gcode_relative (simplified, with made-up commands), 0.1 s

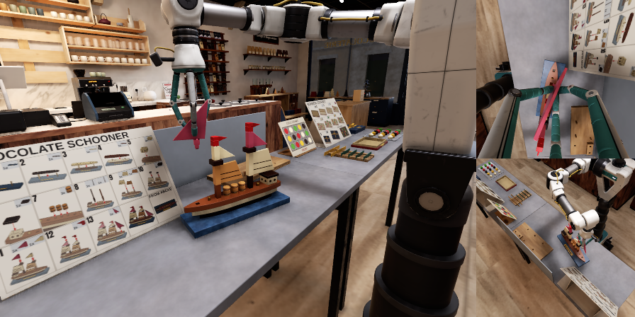R 493 168 273, 1 -1 -100, 84 -54 1, 2, tips 0 -10 200, 5 3 199, -5 3 199. Base. Camera -13 535 386, 66 -69 -30, -73 -68 -3

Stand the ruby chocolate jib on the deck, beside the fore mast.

G91 G1 X-0.9 Y3.4 Z-22.0 A-0.1 B0.1 C3.3 S0.0
